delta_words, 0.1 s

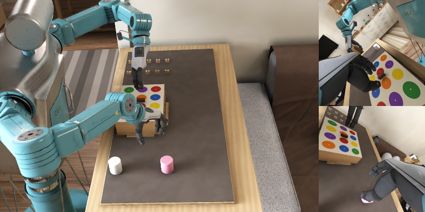R -84 868 943, 0 100 -1, 73 0 68, 55, tips 15 12 124, 24 82 125, 6 82 125. L -127 850 1212, 1 100 -7, 2 7 100, 31, tips 15 -24 124, 24 -70 126, 7 -70 125. Base. Camera 997, -4 62 78, 100 6 0

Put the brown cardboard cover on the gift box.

R right 0t500500500i500500500m500499500 L right 1 up 19 away 45 tipaway 0 open 2t499500500i500499500m500499500 B500500500
